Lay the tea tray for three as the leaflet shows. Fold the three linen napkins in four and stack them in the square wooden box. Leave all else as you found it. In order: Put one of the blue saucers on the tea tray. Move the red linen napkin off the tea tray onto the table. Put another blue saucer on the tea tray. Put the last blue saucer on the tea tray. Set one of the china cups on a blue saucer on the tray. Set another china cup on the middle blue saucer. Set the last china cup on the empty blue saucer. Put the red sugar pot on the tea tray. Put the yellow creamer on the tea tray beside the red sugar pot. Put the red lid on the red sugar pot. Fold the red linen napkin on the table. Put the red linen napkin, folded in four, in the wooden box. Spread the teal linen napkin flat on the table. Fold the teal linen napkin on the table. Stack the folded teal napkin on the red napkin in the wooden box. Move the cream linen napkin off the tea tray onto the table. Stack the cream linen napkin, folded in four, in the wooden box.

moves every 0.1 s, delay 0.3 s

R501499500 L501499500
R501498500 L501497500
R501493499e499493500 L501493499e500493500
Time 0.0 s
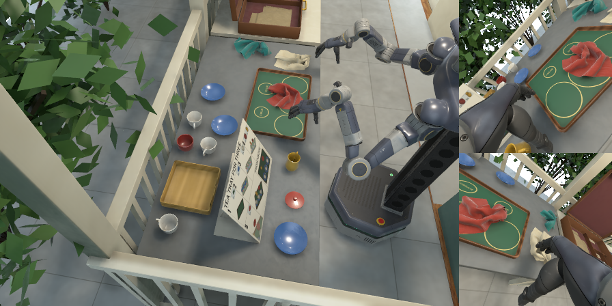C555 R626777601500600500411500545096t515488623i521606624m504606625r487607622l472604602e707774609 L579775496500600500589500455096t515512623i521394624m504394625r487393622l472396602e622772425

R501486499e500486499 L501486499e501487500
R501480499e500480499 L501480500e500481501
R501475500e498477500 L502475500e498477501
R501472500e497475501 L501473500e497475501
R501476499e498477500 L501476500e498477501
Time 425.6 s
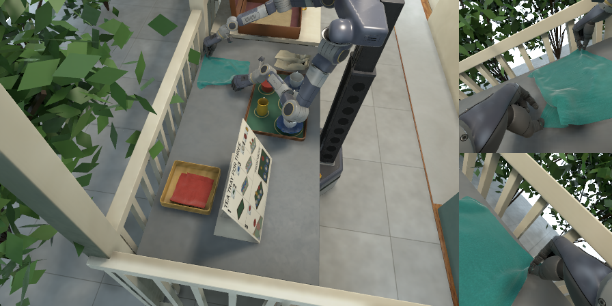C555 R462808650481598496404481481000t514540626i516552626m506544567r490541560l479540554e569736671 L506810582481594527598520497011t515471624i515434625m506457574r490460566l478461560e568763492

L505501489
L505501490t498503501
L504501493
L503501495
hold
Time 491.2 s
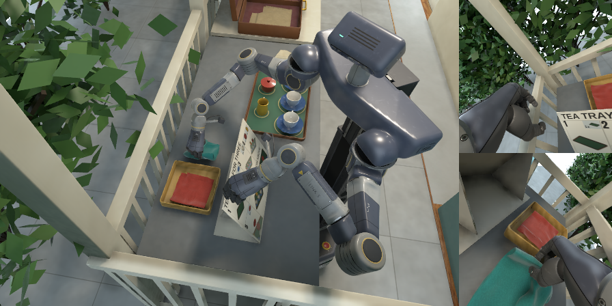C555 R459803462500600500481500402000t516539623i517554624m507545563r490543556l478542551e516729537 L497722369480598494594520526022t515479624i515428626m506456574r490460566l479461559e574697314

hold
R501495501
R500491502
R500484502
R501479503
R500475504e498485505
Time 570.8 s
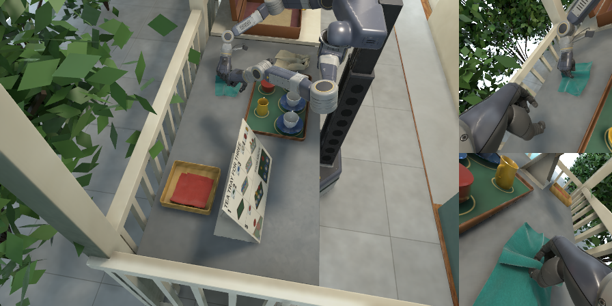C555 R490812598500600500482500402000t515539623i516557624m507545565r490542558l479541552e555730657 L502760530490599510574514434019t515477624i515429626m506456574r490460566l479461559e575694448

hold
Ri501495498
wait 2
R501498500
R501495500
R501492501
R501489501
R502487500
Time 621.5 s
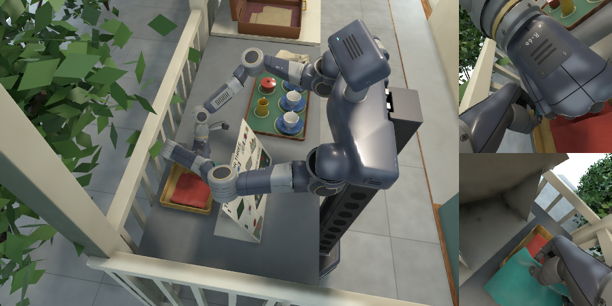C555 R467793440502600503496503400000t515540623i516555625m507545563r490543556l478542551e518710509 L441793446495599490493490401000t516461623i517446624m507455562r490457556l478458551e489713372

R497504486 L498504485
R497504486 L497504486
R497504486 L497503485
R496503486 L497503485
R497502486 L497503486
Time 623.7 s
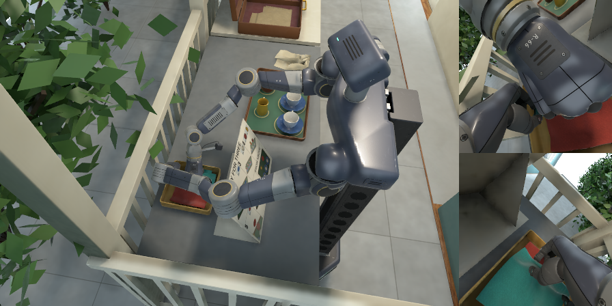C555 R460799421502600503496503400000t515540623i516555625m507545563r490543556l478542551e513716490 L435798426496599490493490401000t516461623i517446624m507455562r490457556l478458551e490717363

R502497502 L502497501
R504493503 L503493502
R505488505 L505488504e498490500
R506484506 L507484506
R507482507 L507481508
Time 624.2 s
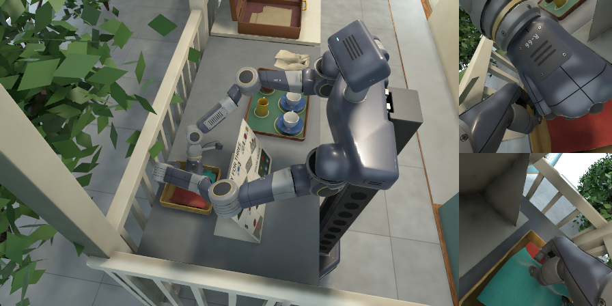C555 R461797422502600503496503400000t515540623i516555625m507545563r490543556l478542551e513715491 L435797427496599490493490401000t516461623i517446624m507455562r490457556l478458551e490716363

R506480508e501484511 L506480508
R505480509 L505480509
R505480509 L505480509
R505480510 L505480510
R504480510500500499500 L505480511
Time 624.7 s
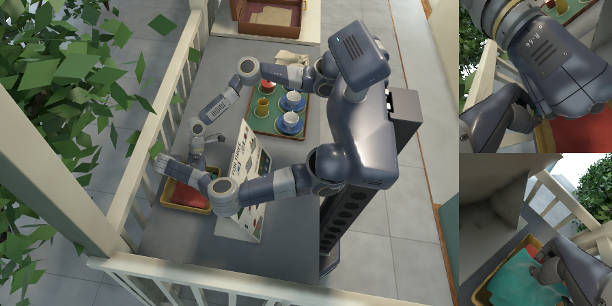C555 R464788425502600503496503400000t515540623i516555625m507545563r490543556l478542551e514707498 L438787431495599490493490401000t516461623i517446624m507455562r490457556l478458551e489709361

R504481510 L505481511e498488507
R504481510 L504481510
R504483512e505487510 L504483511
R504485514 L504485514
R505488516 L505488517
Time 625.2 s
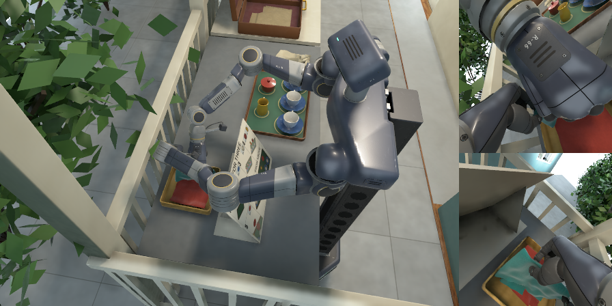C555 R465777431502600503496503400000t515540623i516555625m507545563r490543556l478542551e516700505 L440777436495599490494490401000t516461623i517446624m507455562r490457556l478458551e489702362

R505491518 L505491518
R504494520 L505494520
R504495521 L504495521e500498517
R505495520 L504496521e499498520
R505495520 L504496520
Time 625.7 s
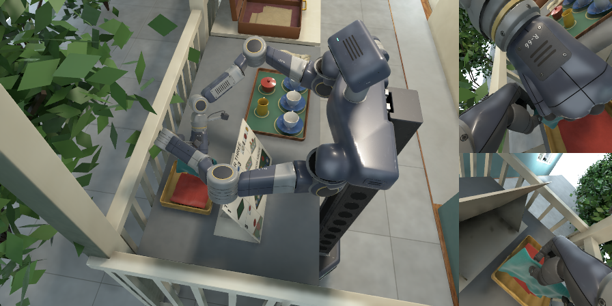C555 R467772440502600503496503400000t515540623i516555625m507545563r490543556l478542551e520696513 L442771446496599490493490401000t516461623i517446624m507455562r490457556l478458551e488699368

R505496520e508498512 L505495520
R505496520e508496511 L505495520
R505496520 L504495519
R504495517 L504496517
R503496513 L503497513
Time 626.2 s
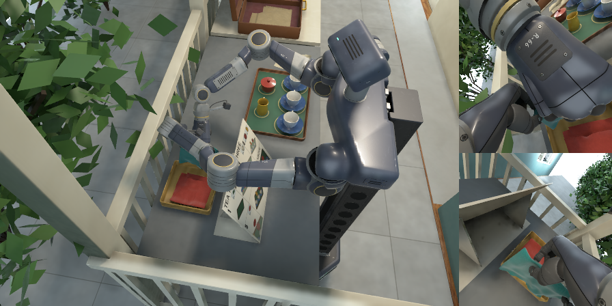C555 R469769451502600502496503400000t515540623i516555625m507545563r490543556l478542551e525693520 L444769457496599490493490401000t516461623i517446624m507455562r490457556l478458551e488698378

R502498508 L503498508
R502499503
hold
hold
L501499499
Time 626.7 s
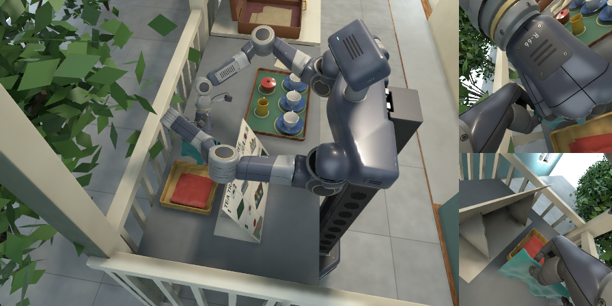C555 R471768458503600502496503400000t515540623i516555625m507545563r490543556l478542551e528693524 L445768464496599490493490401000t516461623i517446624m507455562r490457556l478458551e489699383

hold
hold
R501500499 L501499499
hold
hold
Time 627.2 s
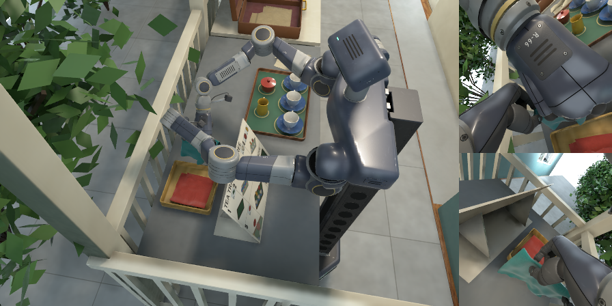C555 R471768458503600503496503400000t515540623i516555625m507545563r490543556l478542551e528693524 L445768464495599490493490401000t516461623i517446624m507455562r490457556l478458551e489699383

R501499499
hold
R501499499
hold
hold
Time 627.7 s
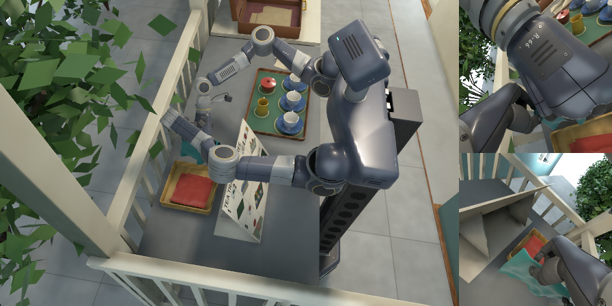C555 R471768458503600503496503400000t515540623i516555625m507545563r490543556l478542551e528693524 L445768463495599490493490401000t516461623i517446624m507455562r490457556l478458551e489699383

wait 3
L501499498502500500500
L501499498505500500500
L501500498509500500500
L502500497512501500500
L501500496514501499500e500516480
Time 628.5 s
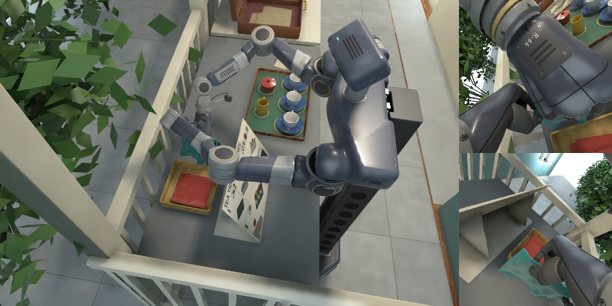C555 R470768458503600502496503400000t515540623i516555625m507545563r490543556l478542551e528693524 L445768463496600494493493400000t516461623i517446624m507455562r490457556l478458551e488700381

L501499497515501499500e501518481
L501499497515500499500
L501500497515500499500
L501500497514501500500
L502500498513501500500e507530490
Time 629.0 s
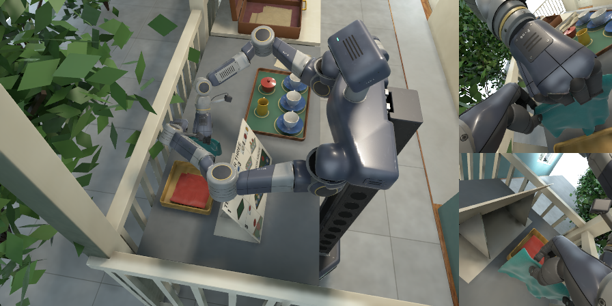C555 R470768458503600503496503400000t515540623i516555625m507545563r490543556l478542551e528693524 L445768463498598519492519402000t516461623i517446624m507455562r490457556l478458551e489708369

L501500498510500499500
L501501498506500499500
L501500499503500500500
hold
hold
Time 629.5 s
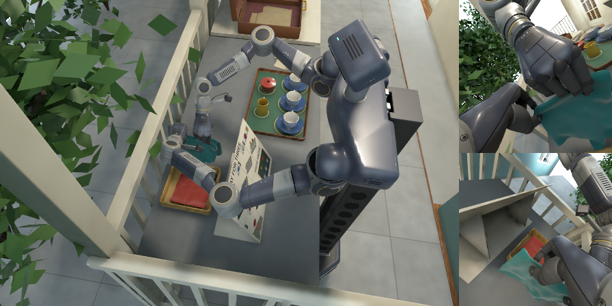C555 R470768457503600503496503400000t515540623i516555625m507545563r490543556l478542551e528693524 L445768463499592540492539408000t516461623i517446624m507455562r490457556l478458551e491720363

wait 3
R501501500 L501500500497500500500
R501502500 L501501501494500500500
R502504501 L502503503491500501500
R502506501 L503506503487499501500
R502508501 L502507504484499501500
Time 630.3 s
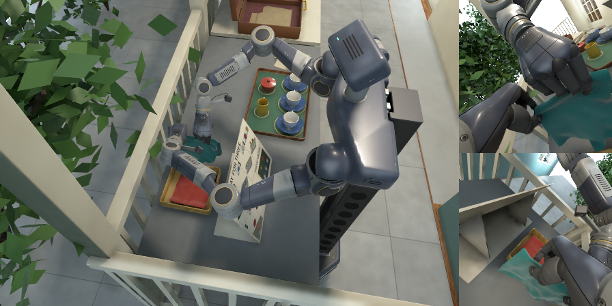C555 R470769458503600503496503400000t515540623i516555625m507545563r490543556l478542551e528694524 L444769463499593537492537407000t516461623i517446624m507455562r490457556l478458551e491719364

R501508501e498505498 L501507504483499501500
R501508501e498505498 L502507504484499501500
R502508500e499506499 L502507503484500501500
R501507498500500501500e498506498 L501506499486500501500
R500506494e496504495 L500505496489499501500
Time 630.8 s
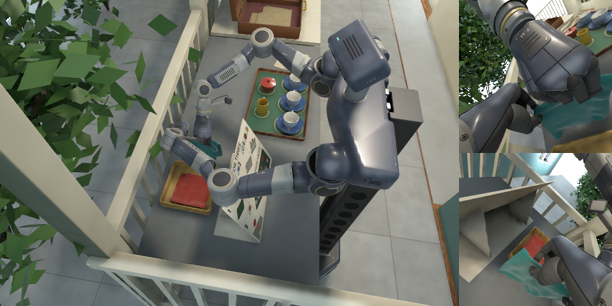C555 R471773458503600503496503400000t515540623i516555625m507545563r490543556l478542551e527696524 L445773464497599511493511401000t516461623i517446624m507455562r490457556l478458551e489709374

R500505489 L500505490493499501500
R499505485 L499504485
R498504483 L498504482499500500500e500499492
R498504482 L499504482
R498504483 L499504483
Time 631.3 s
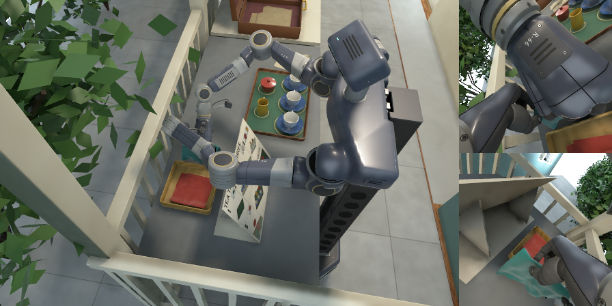C555 R470777455502600502496503400000t515540623i516555625m507545563r490543556l478542551e525698521 L444777461495599491494490401000t516461623i517446624m507455562r490457556l478458551e488706380

R499505483 L499505483
R499506483 L499505483
R498506484e491506486 L499506483
R498507484e493505486 L498508484
R498508485e493506486 L498509485
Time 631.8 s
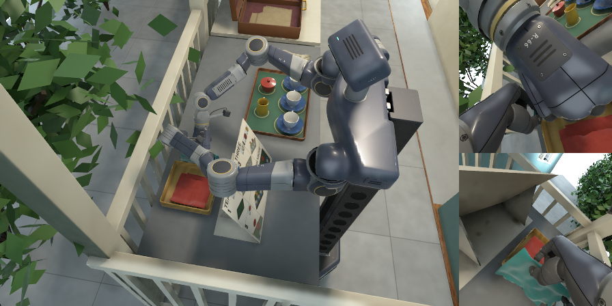C555 R468780445502600503496503400000t515540623i516555625m507545563r490543556l478542551e521701515 L442780451495599490494490401000t516461623i517446624m507455562r490457556l478458551e488706373

R498509485 L498509485
R498509485 L498508485
R499509485 L499508485
R498509486 L499509485
R497509486 L498509485
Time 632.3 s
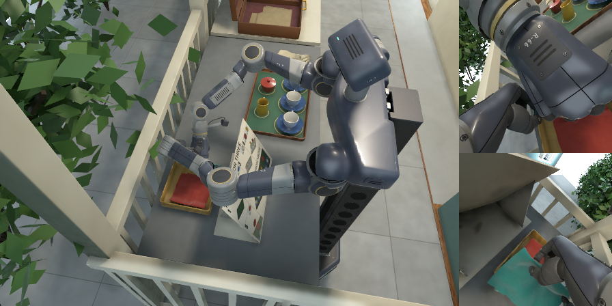C555 R466784437502600503496503400000t515540623i516555625m507545563r490543556l478542551e517704508 L441784443495599490494490401000t516461623i517446624m507455562r490457556l478458551e489709367

R497510486 L497510486e501506498
R497510487 L497510487e501506499
R497510487e495508483 L496510487e502508499
R497510487e496508482 L497510486e501508499
R497510487e497512483 L497510486
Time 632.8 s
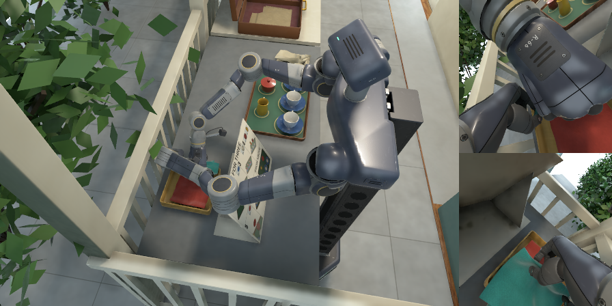C555 R464790430502600503496503400000t515540623i516555625m507545563r490543556l478542551e515709501 L439790435495599490494490401000t516461623i517446624m507455562r490457556l478458551e490713364

R496510487e498512482 L497510487
R497510487e497510480 L497509487
R497509488 L496508487
R497508489 L497508488
R498506491 L498506491
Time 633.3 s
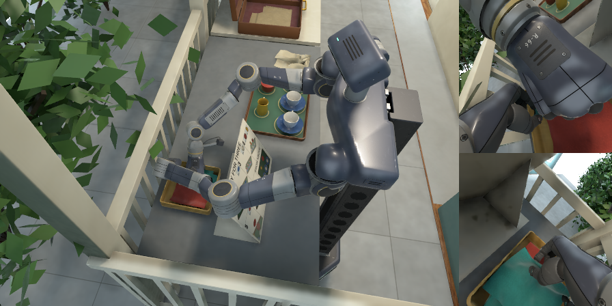C555 R461796422502600503496503400000t515540623i516555625m507545563r490543556l478542551e513714491 L436796428495599490494490401000t516461623i517446624m507455562r490457556l478458551e490716362

R500503495 L500503495
R501501498 L501501498
hold
hold
hold
